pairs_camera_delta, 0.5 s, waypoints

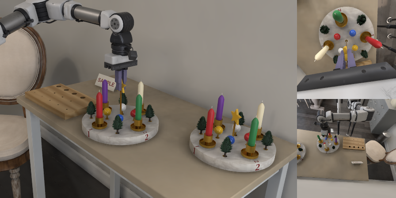R -98 -45 1226, -4 93 37, -72 23 -65, 8. Base. Camera 575, 5 -93 -37

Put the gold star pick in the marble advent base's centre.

position x=+0 y=+24 z=+9 rotation rx=+0.2 ry=+0.2 rz=+0.3 grip=-8
